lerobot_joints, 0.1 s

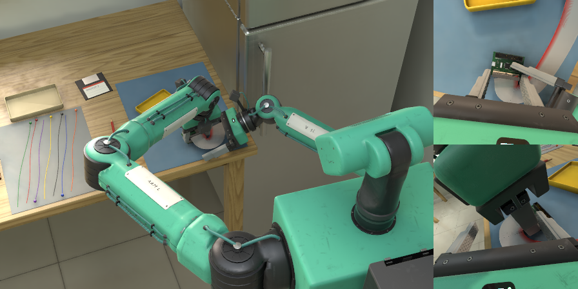R joints 49 2 -49 61 -86 56 -60, 669 173 23, 0 92 -38, 99 -4 -11, 108. L joints 86 32 -100 84 75 -73 -112, 701 185 28, 22 6 -97, 21 -98 -1, 54. Torso joints 582. Camera -576 450 1463, 64 -16 -75, -26 -97 -1
{"right_j1.pos": 48.6, "right_j2.pos": 2.1, "right_j3.pos": -49.3, "right_j4.pos": 61.1, "right_j5.pos": -85.8, "right_j6.pos": 55.8, "right_j7.pos": -59.6, "right_grip.pos": 98, "left_j1.pos": 85.8, "left_j2.pos": 32.3, "left_j3.pos": -99.9, "left_j4.pos": 84.1, "left_j5.pos": 74.8, "left_j6.pos": -72.6, "left_j7.pos": -112.4, "left_grip.pos": 49, "t1.pos": 581.7}

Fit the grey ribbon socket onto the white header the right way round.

{"right_j1.pos": 49.1, "right_j2.pos": 1.2, "right_j3.pos": -50.0, "right_j4.pos": 57.8, "right_j5.pos": -85.5, "right_j6.pos": 57.5, "right_j7.pos": -58.0, "right_grip.pos": 100, "left_j1.pos": 86.1, "left_j2.pos": 31.9, "left_j3.pos": -99.1, "left_j4.pos": 82.7, "left_j5.pos": 77.2, "left_j6.pos": -74.0, "left_j7.pos": -114.3, "left_grip.pos": 57, "t1.pos": 580.6}
